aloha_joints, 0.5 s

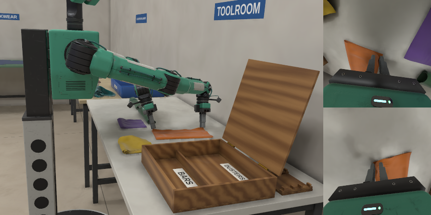R joints 73 -7 -86 35 65 -93 -135, 722 -13 876, -6 -28 -96, -2 -96 28, 13. L joints 71 31 -103 121 47 -62 98, 445 7 877, 23 -33 -92, 7 95 -32, 13. Torso joints 704. Base. Camera 31 -1516 1378, 28 93 -24, 96 -28 4
[1.238, 0.543, -1.797, 2.116, 0.820, -1.086, 1.708, 0.12, 1.274, -0.116, -1.494, 0.613, 1.140, -1.631, -2.358, 0.12, 0.704, 0.000, 0.000, 0.000]

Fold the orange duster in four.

[1.316, 0.518, -1.815, 2.118, 0.934, -1.180, 1.609, 0.15, 1.293, -0.056, -1.474, 0.725, 1.214, -1.589, -2.207, 0.15, 0.703, 0.000, 0.000, 0.000]
